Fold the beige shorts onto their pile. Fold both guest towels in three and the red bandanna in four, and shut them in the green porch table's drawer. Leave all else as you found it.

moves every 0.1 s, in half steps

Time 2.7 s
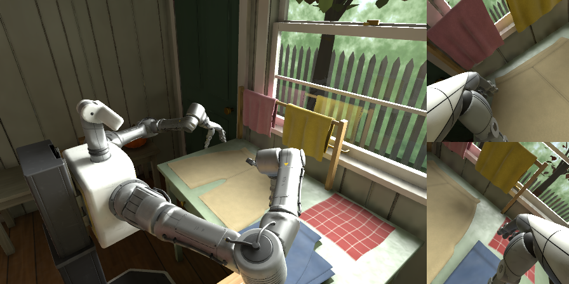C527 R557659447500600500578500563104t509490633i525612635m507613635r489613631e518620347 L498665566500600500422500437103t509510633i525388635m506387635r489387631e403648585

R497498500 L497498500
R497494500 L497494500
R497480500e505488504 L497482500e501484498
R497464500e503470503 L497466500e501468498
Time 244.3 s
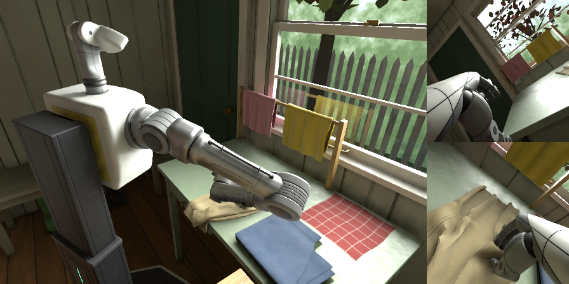C527 R527695477500600500584500554026t516534632i525573634m507578634r489576632e543612389 L403667517552571548448571452078t511496634i525402635m507401635r489401632e305635543

Rt502525491i499486496m499491498r500497500
Rt500516494i499489497m500492498r500496500
Rt499507498i499493499r500495500
Rt499506498i499492499m500495500r500495500
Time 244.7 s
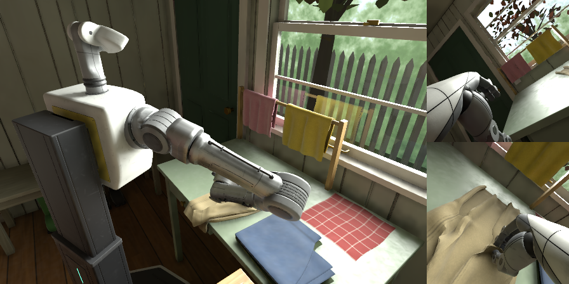C527 R527695477500600500584500554002t519549628i524565633m506569633r489571632e543612389 L403667517552571548448571452078t511496634i525402635m507401635r489401632e305635543

Rt499507498i499491498r500495500
Rt500510496i499490497m500495499r500495500
Rt500510496i499490497m500494499r500496499
Rt500514495i499487496m500493499r500496499
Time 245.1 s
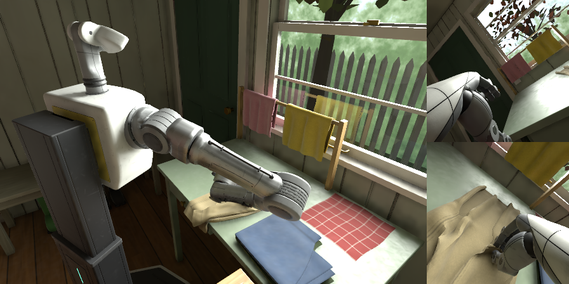C527 R527695477500600500584500554000t519549629i524564634m506566634r489566631e543612389 L403667517552571548448571452078t511496634i525402635m507401635r489401632e305635543

Rt501519491i499484494m500492498
Rt502522489i498482493m500491497r500497500
Rt502524487i498479492m500489496r500497500
Rt502524487
Rt502525486i497478491m499488495r500497500
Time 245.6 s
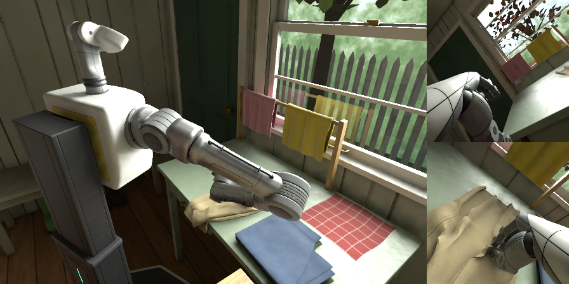C527 R527694477500600500584500554000t519550630i528563635m507566635r489563632e543612389 L403667517552571548448571452078t511496634i525402635m507401635r489401632e305635543

Rt503526486r500496500
Rt503527486m499487495
Rt503526486i493479491
Rt503527485r500497499
Rt503527484i493477490m499486494
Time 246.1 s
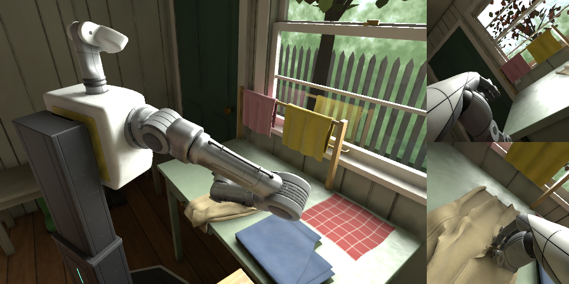C527 R527694477500600500584500554000t519551630i528563635m506565636r489560632e543612389 L403667517552571548448571452078t511496634i525402635m507401635r489401632e305635543

Rt503527484
Rt503527484
Rt503528484i496475489
Rt503528484r500499500
Rt503528484
Rt503528484
R500500497t503528484m500487494r500499500
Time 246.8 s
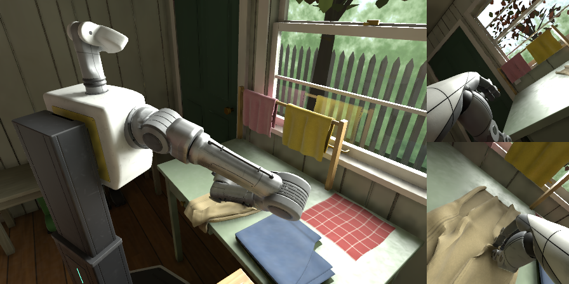C527 R527694477500600500584500554000t519551630i525564636m505564635r489558631e543612389 L403667517552571548448571452078t511496634i525402635m507401635r489401632e305635543

R501492496506500505500t503528484
R501482493512500507500t503528484
R503474490514500509500t503528484r500499500e503458474
R503468490515500510500t503528484i496474488e503450474
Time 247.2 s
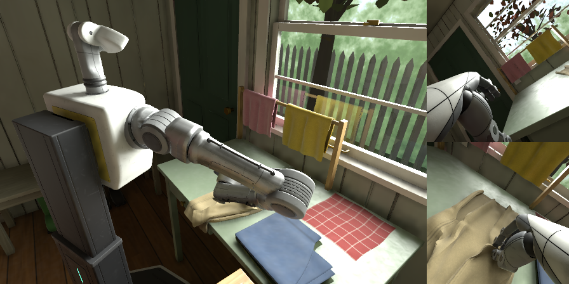C527 R528691476495600507584500554000t519551630i525564636m505563635r489558632e543607384 L403667517552571548448571452078t511496634i525402635m507401635r489401632e305635543

R505464491515500510500t503528484e502448473
R503464490515500510500t503528484e499448470
R505466488516500508500t503528484e497448472
R506470487515500510500t503528484m501487494e495450472
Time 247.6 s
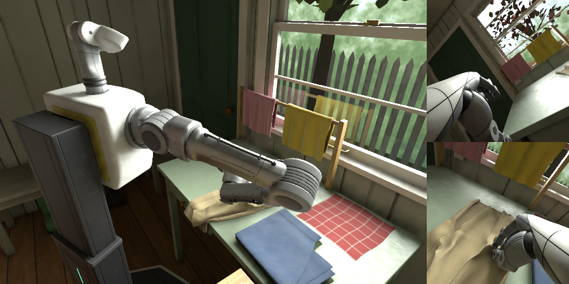C527 R529683474488597519584500555000t519551630i526564636m505563635r489557632e543595378 L403667517552571548448571452078t511496634i525402635m507401635r489401632e305635543

R510474485517502511500t503528483e492452470
R512478479519502511500t503528484r500499500e490446468
R513482475521500512500t503528483e486448467
R514484470521500512500t503528483e483452467
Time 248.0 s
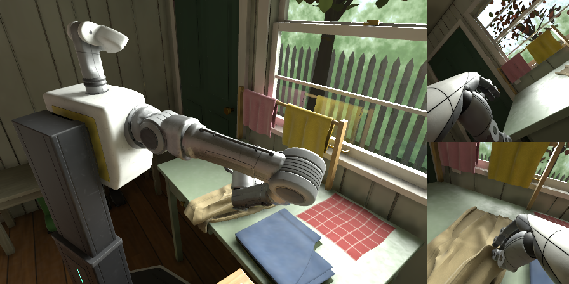C527 R531679470479592533584500554000t519551630i526564636m507564636r489557632e541584372 L403667517552571548448571452078t511496634i525402635m507401635r489401632e305635543

R514486470521500512500t503528483
R513486472520500514500t503528483e477476465
R509490476520500514500t503528483e469498456
R507492480518500513500t503528483e460520448
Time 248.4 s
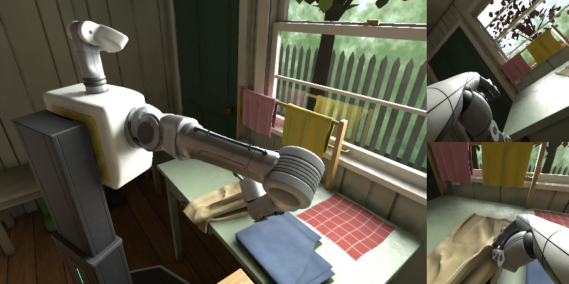C527 R534676465471584545584500554000t519551630i526564636m507564636r489557632e536579364 L403667517552571548448571452078t511496634i525402635m507401635r489401632e305635543

R506496487512500507500t503528483e470520462
R504496493t503528483e487510487
Rt503528483e498502499
Rt503528483
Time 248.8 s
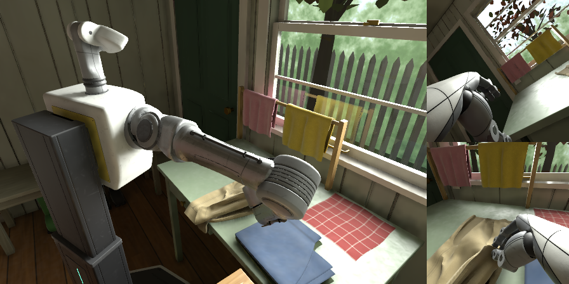C527 R534676464469582548584500554000t519551630i526564636m507564636r489557632e532581359 L403667517552571548448571452078t511496634i525402635m507401635r489401632e305635543

Rt503528483
Rt503528483
Rt503528483
Rt503528483
Rt502525486i496476489m499488494
Rt501518491i496480492m499490495
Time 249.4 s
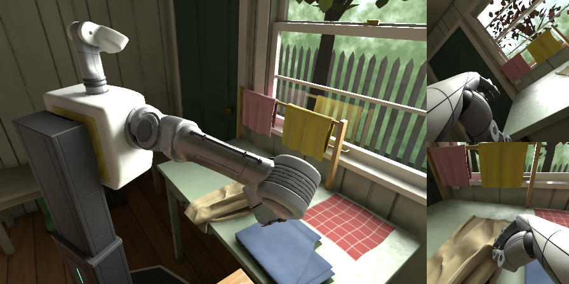C527 R534676464469582548584500554000t519551630i521566636m507562635r489557632e532581359 L403667517552571548448571452078t511496634i525402635m507401635r489401632e305635543

Rt500510496i499484495m499493497
Rt499504499i503487496m500496499
Rt499501500i501489497m500497499
Rt499500501i499492498
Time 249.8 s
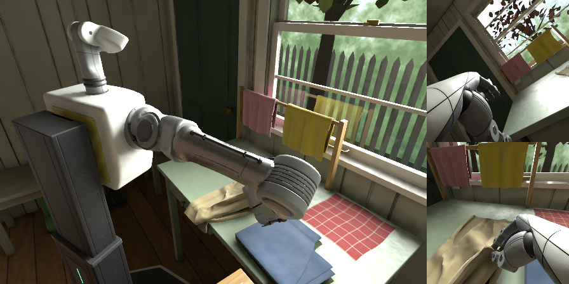C527 R534676464469582548584500554000t518547633i525562636m506562635r489557632e532581359 L403667517552571548448571452078t511496634i525402635m507401635r489401632e305635543

Rt499500500i499495498m500498499
R500498497t500501500r500499500e495502493
R502496491t500501500i500497499e487508487
R505494488t500501500e484504482
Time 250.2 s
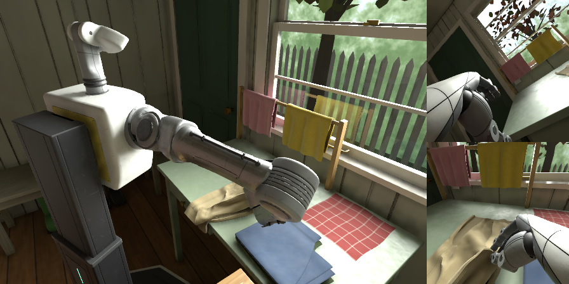C527 R535675464469582548584500554000t518544634i525560635m506561635r489556632e531582358 L403667517552571548448571452078t511496634i525402635m507401635r489401632e305635543

R505494488t500501500i500498500m500499500e484504482
R505494488t500501500e484506484
R503496487t500501500r500499500e483508483
R505496488e484506484
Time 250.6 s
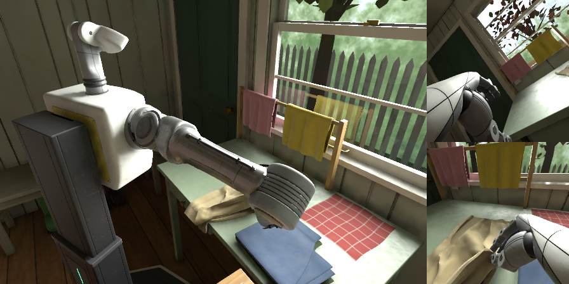C527 R536675461469582548584500554001t517543634i525560636m506561635r489555632e527583354 L403667517552571548448571452078t511496634i525402635m507401635r489401632e305635543

R502496491m500499500e487504487
R501496496e492506494
Re497504497
hold
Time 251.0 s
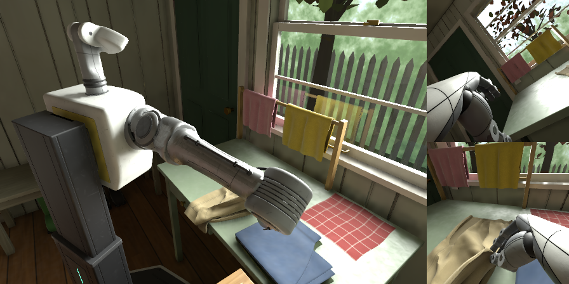C527 R537674460469582548584500554001t517543635i525560636m506560635r489555632e525584352 L403667517552571548448571452078t511496634i525402635m507401635r489401632e305636543

Rr500499500
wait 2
R500504497495500496500t500505498i499497499m500498499
R502510491491500495500t502517493i498490496m500495497e516484516
R507516488490500494500t504531485i497482492m500491495e511492512
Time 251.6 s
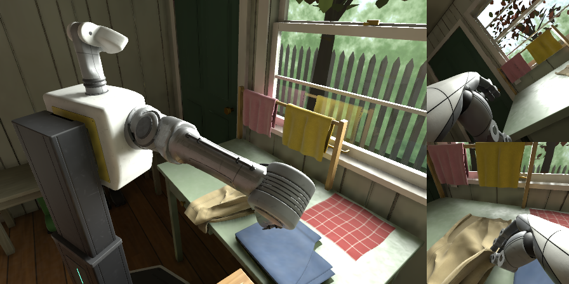C527 R538676459470584546584500554000t517544634i525559635m507559635r489554632e527582354 L403667517552571548448571452078t511496634i525402635m507401635r489401632e305635543

R508520484491500492500t505539478i496477489m499489495e505504507
R508522484491500492500t505539478m499489495e502506501
R510524482488500493500t505538478e502506501
R510524482488500493500t505538478e503508505
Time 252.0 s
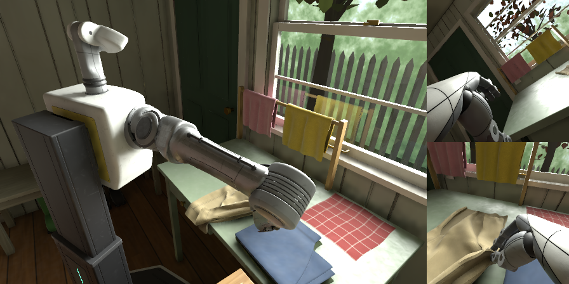C527 R540681456475588539584500554000t518546634i525559635m506558634r489554632e528583355 L403667517552571548448571452078t511496634i525402635m507401635r489401632e305635543

R508524484490500494500t505538478m499490495
R506518487491500492500t505538478i496476488
R503514490491500492500t505537479
R502506494494500495500t503528486i497482492m501494497r500502500
